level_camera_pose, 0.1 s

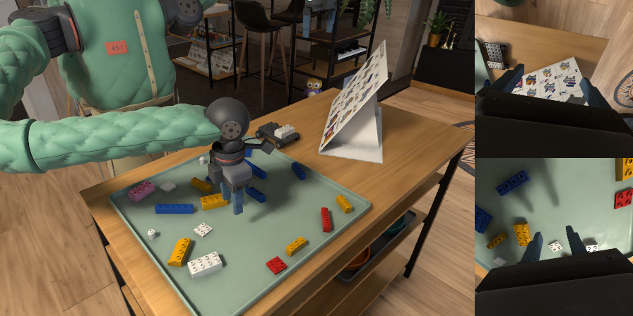R -28 484 550, 0 100 0, 48 0 -88, 47. L 282 258 1202, 0 100 0, 82 0 57, 110. Base. Camera 558, -2 55 83, 100 3 0
R493621388500600500548500412047 L571564551500600500582500557110 B500500500

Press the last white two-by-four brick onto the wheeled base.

R487622375500600501546500411047
